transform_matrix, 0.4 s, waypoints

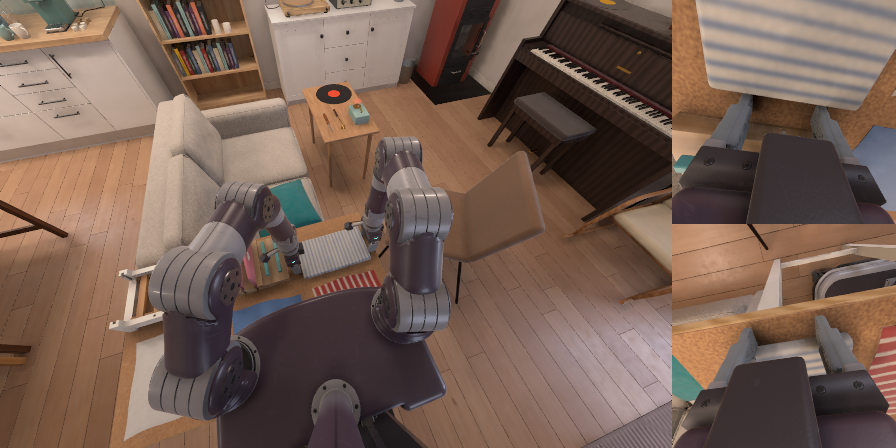R 382 -277 16, -1 1 -100, -100 0 1, 72. L 382 29 16, -1 1 -100, -100 0 1, 72. Base. Camera 8 -22 859, 50 -16 -85, -30 -95 0
right matrix: 0.001 -1.000 -0.010 0.382 -1.000 -0.001 0.009 -0.277 -0.009 0.010 -1.000 0.016; gripper: 0.072
left matrix: 0.001 -1.000 -0.011 0.382 -1.000 -0.001 0.007 0.029 -0.007 0.011 -1.000 0.016; gripper: 0.072
base: 0.000 0.000 0.000

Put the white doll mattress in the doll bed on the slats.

right matrix: 0.001 -1.000 -0.010 0.382 -1.000 -0.001 0.009 -0.273 -0.009 0.010 -1.000 0.015
left matrix: 0.001 -1.000 -0.010 0.382 -1.000 -0.001 0.007 0.024 -0.007 0.010 -1.000 0.015
